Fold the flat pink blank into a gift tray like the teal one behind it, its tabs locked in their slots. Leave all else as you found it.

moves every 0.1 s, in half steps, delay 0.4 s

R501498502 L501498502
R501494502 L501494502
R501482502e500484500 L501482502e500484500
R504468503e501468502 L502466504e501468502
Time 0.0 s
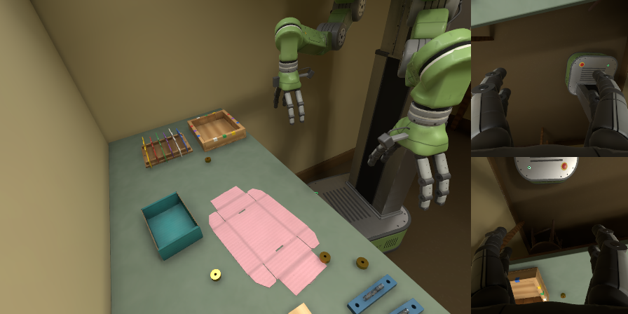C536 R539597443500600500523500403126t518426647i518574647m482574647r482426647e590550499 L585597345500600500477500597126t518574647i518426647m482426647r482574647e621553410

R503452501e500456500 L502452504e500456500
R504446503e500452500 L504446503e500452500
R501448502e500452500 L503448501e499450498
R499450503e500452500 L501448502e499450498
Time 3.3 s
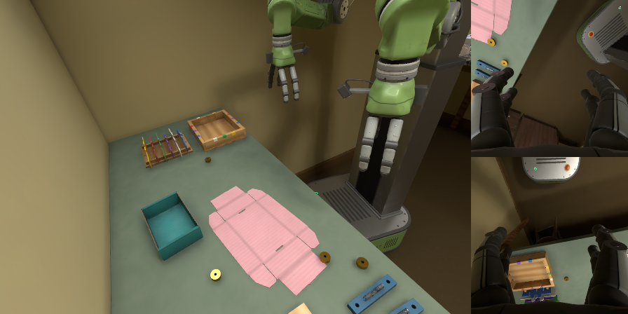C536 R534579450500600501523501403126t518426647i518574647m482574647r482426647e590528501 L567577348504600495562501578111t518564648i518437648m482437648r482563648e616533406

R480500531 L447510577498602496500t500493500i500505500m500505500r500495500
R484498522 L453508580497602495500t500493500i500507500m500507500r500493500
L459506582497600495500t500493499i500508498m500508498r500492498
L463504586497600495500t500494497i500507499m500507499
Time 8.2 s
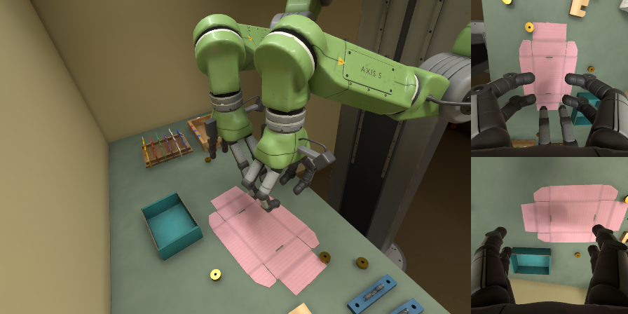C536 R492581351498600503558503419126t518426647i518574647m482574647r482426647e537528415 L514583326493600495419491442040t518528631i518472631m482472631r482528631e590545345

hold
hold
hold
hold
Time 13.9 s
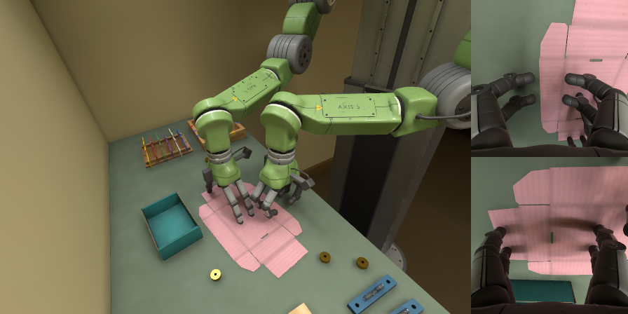C536 R483618361499600499559500419126t519426647i518575647m482574647r482425647e535541416 L516617350492600494419490442040t518528631i518472631m482472631r482528631e597551347

Ri500493502m500494502 L508524498500498500500
L502522499
L496516497
Rt499503501i500493503 L494508496
L492504493
L486502489
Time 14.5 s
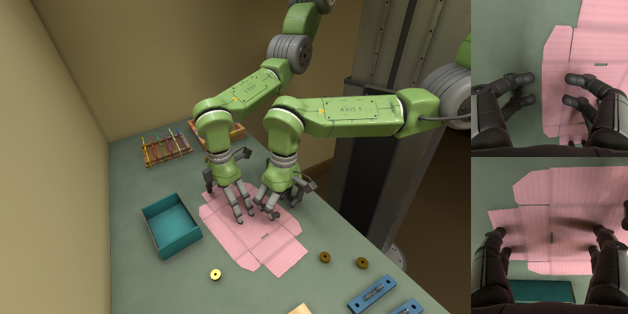C536 R483618361499600500559500419126t518425647i518575646m482574647r482426646e535541416 L517620350492600494420490441040t518528631i518472631m482472631r482528631e598551347

L482502487
Ri500492503r500503501 L481502485
Rt500504501 L484502486
L484502486
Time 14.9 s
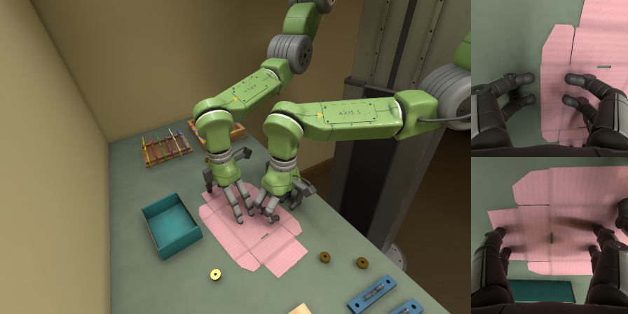C536 R483618361499600499559500419126t518425646i518575646m482574646r482425646e535541416 L516622349492600494420490441040t518528631i518472630m482472630r482528631e597551347

L486500489i500505500m500505500
R509534509i500491504r500502502 L489498492i500507500m500508500
R509536509t500504502m500493502 L492494493i500509499m500510499
Rr500503502 L492490493i500511498m500512498
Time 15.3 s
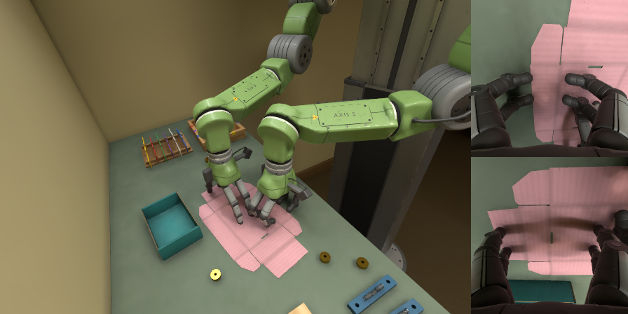C536 R483618361499600499559500419126t518425646i518575646m482574646r482426646e534541416 L513621347493600495420491441044t518528631i518468631m482468631r482528631e594551347

L489486492i500511497m500512497
Rr500503501 L489484492i500512497m500513497
L486482491i500512496m500514496
Ri500490504m500494503 L486480491i500513496
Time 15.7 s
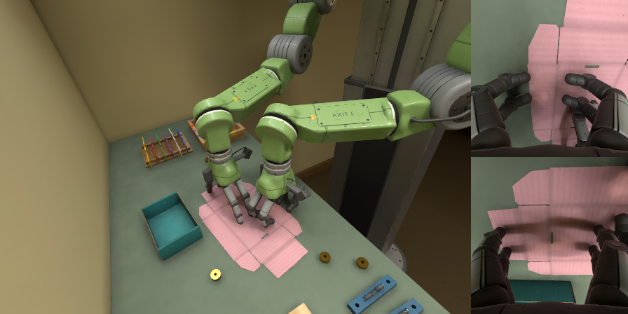C536 R483618361499600499559500419126t519425646i518575646m482574646r482425647e534541416 L513621347493600495420491441046t518528631i518466632m482466632r482528631e593551347

L484478490i500513495m500514495
Rr500503501 L483480489i500513495m500514495
Rt499505502i500490503 L479484486m500513495
L479488486i500509497
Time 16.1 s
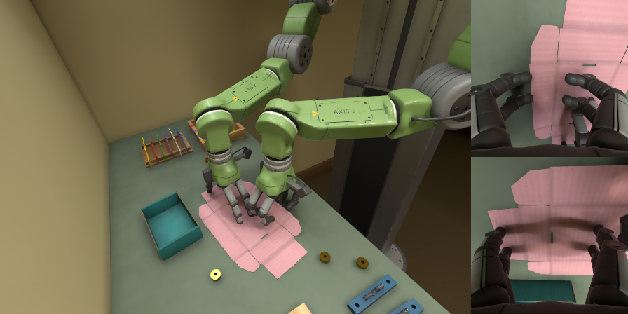C536 R483618360499600499559500419126t519426646i518575646m482574646r482426647e534541416 L513618347493600494420491441044t518528631i518468632m482467633r482528631e594551347

L482492487
Rm500495502 L482492487i500498502m500499502
Ri500489504r500504501 L478488484i500493503m500492503
R510534511 L471486479i500492503m500491504
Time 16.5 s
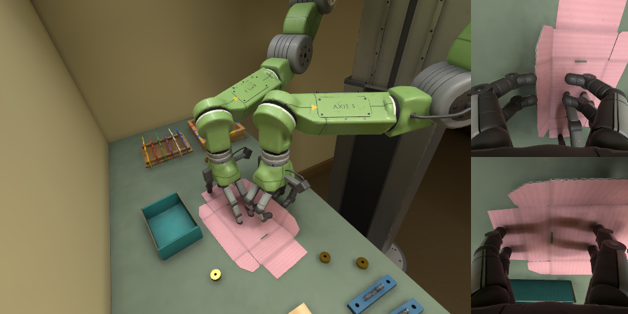C536 R483618360498600499559500419126t519426646i518575647m482574647r482426647e534541416 L511613346492600494420490441036t518528631i518477628m482476628r482528631e592550347

L468488476503500496500i500494502m500493502
L461492473505500493500
Rt499506502 L452496464506500490500
L439498455507500492500
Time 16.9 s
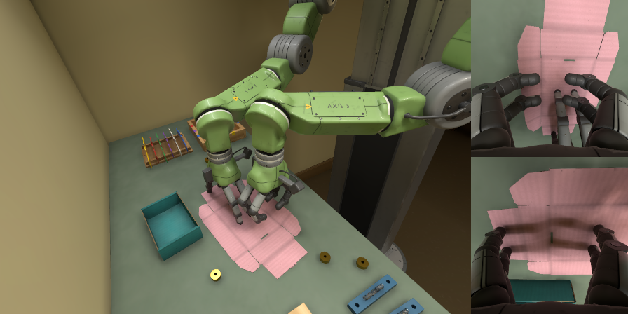C536 R483618360498600499559500419126t519425646i518575646m482574647r482426647e535541416 L508611343492600494420490441034t518528631i518478629m482479629r482528631e589549347

Ri500488504 L433504449505500493500
L434514451505500493500
L445528459505500493500
Rr500503501 L457538468507500492500
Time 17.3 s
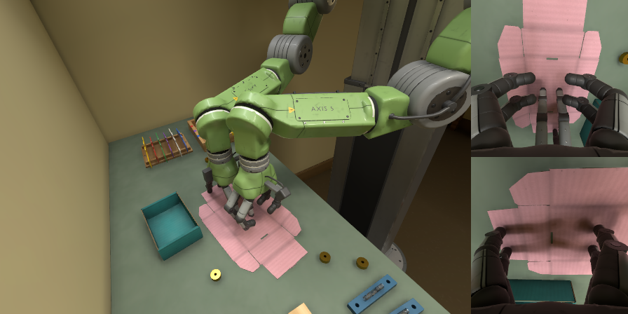C536 R483618360498600499559500419126t518426646i518575646m482574647r482426646e535541416 L500610337496600497420495440040t518528631i518473631m482472631r482528631e579547345

L474540480505500493500
Ri500487504 L487534489505500493500
L498530496
Rm500495501 L500524500
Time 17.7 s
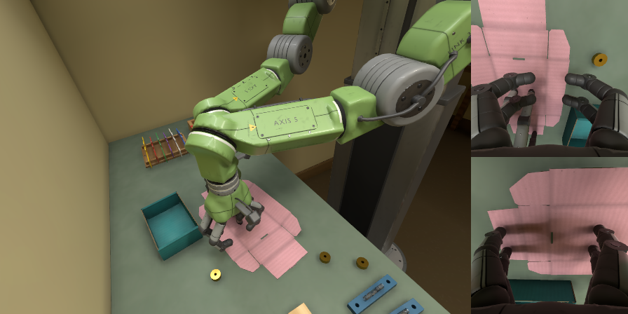C536 R483618360498600499559500419126t518426646i518575646m482574647r482426646e535541416 L487612328502600502420503440040t518528631i518473631m482472631r482528631e561540340

L502518504
L504510503
Rt499507503i500487505m500495502 L509504504
Rr500503502 L517504511
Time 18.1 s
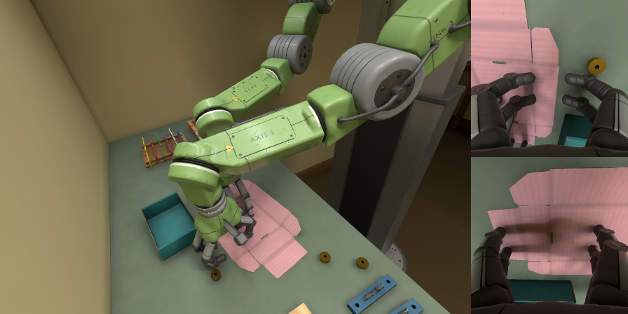C536 R483618360498600499559500419126t518426646i518575646m482574647r482426646e535541416 L484619325508600506420510441040t518528631i518473631m482472631r482528631e551535336

Ri500486505 L521504514
Rt499507502 L522504516
L521506514t500498499
L522508516t500498499i500505498m500505498r500493497
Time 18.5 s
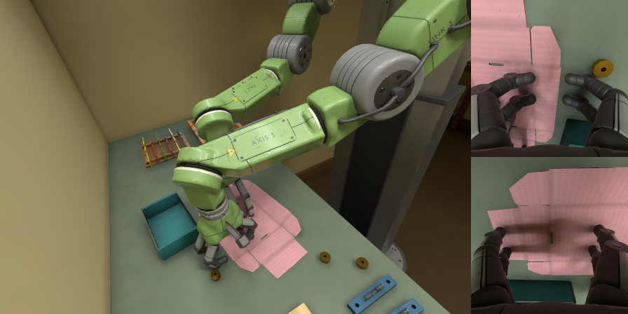C536 R483618360499600500559500419126t518425646i518575646m482574646r482426646e535541416 L485622326507600506420509441040t518528631i518473631m482472631r482528631e552536337

R510532511m500495503 L518506513t500491498i500512496m500511496r500484494
L514504511t500485495i500517492m500517492r500476490
R507530510i500486505 L510498511m500513494r500475490
Rm500495502r500504501 L508494512i500506498m500506498r500478491
